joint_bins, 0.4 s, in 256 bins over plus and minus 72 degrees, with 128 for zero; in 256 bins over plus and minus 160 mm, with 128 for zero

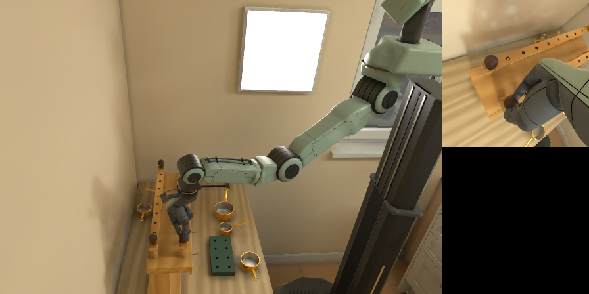R joints -28 52 54 -11 -103 76, 705 328 349, -28 35 -90, 58 -69 -44, 10, tips 22 36 148, 21 76 150, 9 54 76, -13 51 67. Torso joints 833. Base. Camera 571 1096 1147, 3 -86 -51, -100 -7 5

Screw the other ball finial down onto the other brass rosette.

127 130 124 130 119 185 0 127 127 129 128 128 128 128 128 128 128 128 128 128 128 128 128
